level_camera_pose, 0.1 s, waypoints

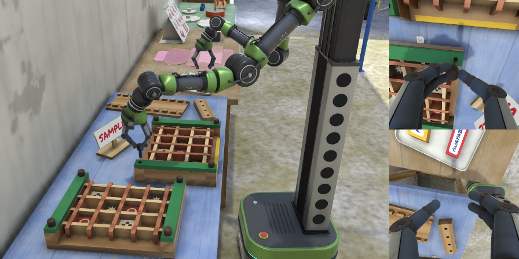R 53 765 2161, 1 100 0, 98 -1 18, 48, tips 0 -33 145, 12 32 147, -12 32 147. L -195 764 1321, 8 100 0, -99 8 10, 12, tips 0 14 144, 12 -14 146, -12 -16 146. Base. Camera 914, 0 47 88, 100 -1 0
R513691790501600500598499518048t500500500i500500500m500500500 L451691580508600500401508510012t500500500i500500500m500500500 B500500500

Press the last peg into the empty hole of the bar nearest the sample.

R513691791500600500598500519048t500501500m500499500 L451693579507600499401507510000t500473485i500526487m500527487
